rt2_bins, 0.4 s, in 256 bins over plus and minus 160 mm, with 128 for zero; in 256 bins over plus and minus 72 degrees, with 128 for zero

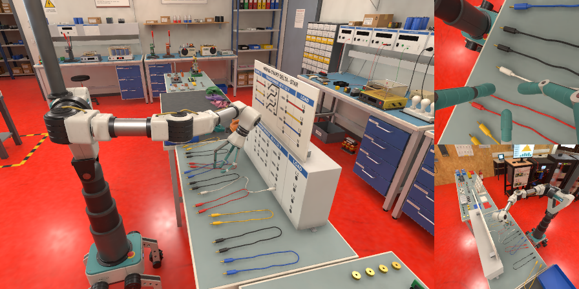R 601 -129 950, -50 5 -87, 86 -10 -50, 35, tips 0 -24 199, 21 12 200, -21 12 200. Base. Camera 323 -1087 1619, 24 85 -48, 96 -27 -1

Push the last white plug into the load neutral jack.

0 111 130 106 128 133 133 232 128 133 127 122 125 126 134 124 126 128 128 128
